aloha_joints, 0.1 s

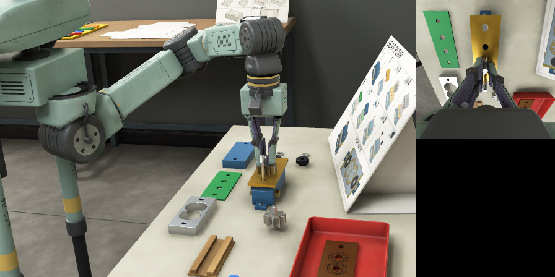R joints -65 109 71 110 66 101 40, 650 41 952, 0 0 -100, 100 0 0, 9. Torso joints 574. Base. Camera 920 -1076 1406, -31 89 -34, 95 31 -7
[-1.129, 1.894, 1.240, 1.913, 1.150, 1.754, 0.690, 0.08, 0.574, 0.000, 0.000, 0.000]

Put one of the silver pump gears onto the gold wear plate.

[-1.131, 1.888, 1.246, 1.920, 1.156, 1.748, 0.688, 0.00, 0.574, 0.000, 0.000, 0.000]
